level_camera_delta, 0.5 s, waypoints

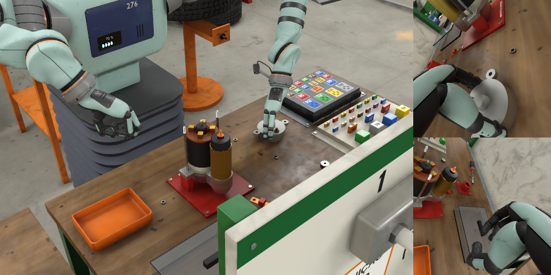R -185 543 728, 0 100 0, 98 0 -20, 8, tips 15 25 91, 15 54 92, 6 36 62. L 151 772 1073, 0 100 0, 28 0 96, 71, tips 12 1 105, 18 -83 106, 3 -82 105. Base. Camera 795, -2 60 80, 100 3 0

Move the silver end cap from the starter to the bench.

R500500500500500500533t500478514i500528514m498521537 L500499500500500500485t501473499i499515502m501512499 B500500500
